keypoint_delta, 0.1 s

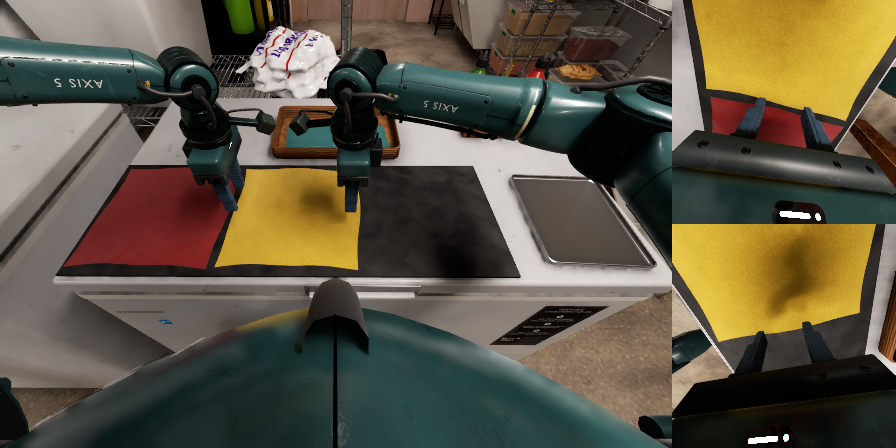R 27 386 372, 1 100 1, 2 -1 100, 50. L -189 386 375, 1 100 1, 0 1 -100, 50. Base. Head 0 52. Camera 1287, 0 79 61, 100 0 0

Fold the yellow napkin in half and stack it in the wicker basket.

R501512500 L502512501497499499498500499 B500500500 E500500
